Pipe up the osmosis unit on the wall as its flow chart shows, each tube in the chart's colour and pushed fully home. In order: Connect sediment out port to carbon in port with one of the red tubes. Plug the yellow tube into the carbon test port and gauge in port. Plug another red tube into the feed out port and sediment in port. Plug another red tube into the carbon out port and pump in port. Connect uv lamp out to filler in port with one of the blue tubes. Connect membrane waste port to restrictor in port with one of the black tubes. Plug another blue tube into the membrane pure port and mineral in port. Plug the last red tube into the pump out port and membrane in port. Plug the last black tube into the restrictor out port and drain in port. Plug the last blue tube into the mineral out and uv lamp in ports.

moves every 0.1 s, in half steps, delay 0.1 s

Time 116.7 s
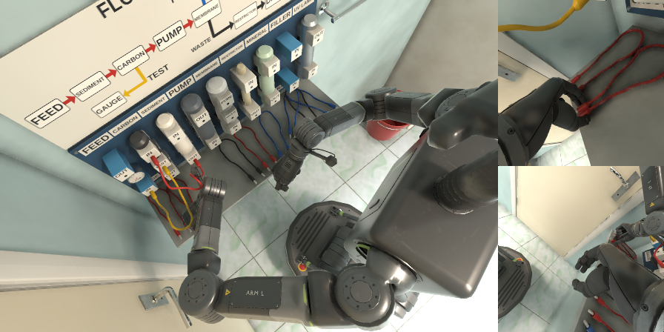C568 R506729323500600500431500427021t515529624i524564625m506565625r490540566l478539560e587700378 L425740296500600500583500556025t515474625i524434626m506435626r490460566l478461560e455664237

Lt501488498i499506499m500501499r500500497l500500498
Lt501488498i499506499m500501499l501500497
Lm500503499r500500497l501499497
Lt501491498r500500497
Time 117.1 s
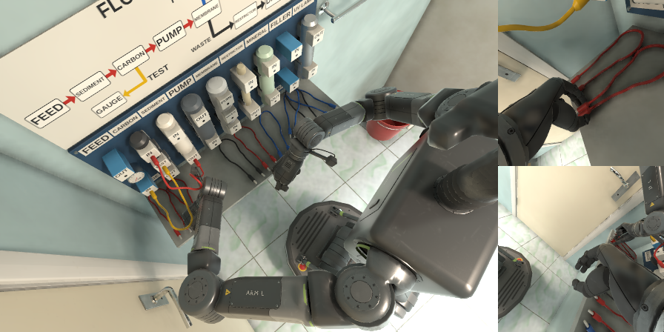C568 R506729323500600500431500427021t515529624i524564625m506565625r490540566l478539560e587700378 L425740296500600500583500556022t515472625i524434626m506435625r490460563l479461557e455664237

Lr500500497l501500498
Lr500500497l500500498
Lr500500497l500500498
Ll500500498
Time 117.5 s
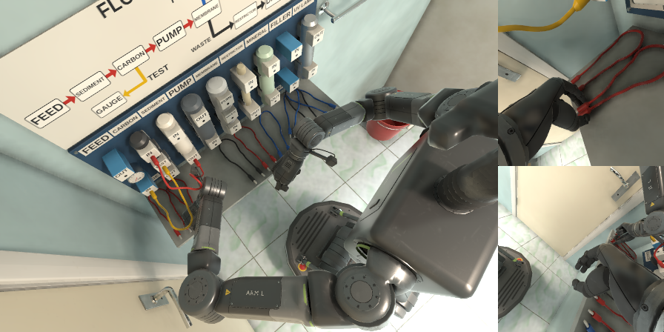C568 R506729323500600500431500427021t515529624i524564625m506565625r490540566l478539560e587700378 L425740296500600500583500556022t515472625i524434626m506435625r490460559l479460554e455664237

Lr500499497l500499498
Ll500499498
Ll500499498
Lr499499499
Ll500499499
Lr500498499
